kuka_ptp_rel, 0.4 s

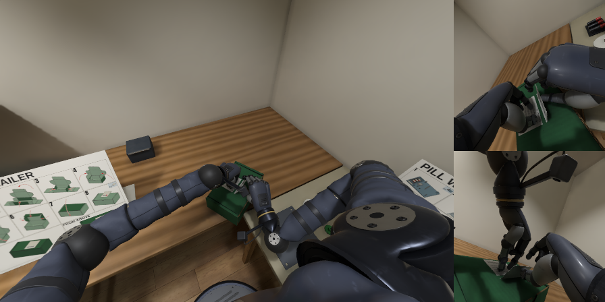R joints 36 60 -108 122 -68 -101 128, 414 -272 122, 86 -9 -50, 47 -22 85, 11, tips 15 27 125, 16 63 126, 7 43 74, -10 40 66, -21 39 60. L joints 58 -4 -86 83 36 -54 33, 444 -240 96, 6 -9 -99, -52 85 -10, 4, tips 15 -33 125, 16 -60 125, 7 -44 74, -10 -40 66, -22 -39 60. Torso joints 731. Base. Head -28 45. Camera 122 -39 664, 62 -33 -71, -47 -88 0

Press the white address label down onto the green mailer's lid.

R: PTP_REL {A1 0.09, A2 0.09, A3 0.07, A4 -0.14, A5 0.21, A6 0.24, A7 0.24}
R: GRIP(13.5)
R: SET_thumb({thumb_x 0.2, thumb_y -1.0, thumb_z -0.4})
L: PTP_REL {A1 -0.52, A2 -0.28, A3 -0.29, A4 -1.20, A5 -0.20, A6 0.89, A7 -0.39}
L: GRIP(4.4)
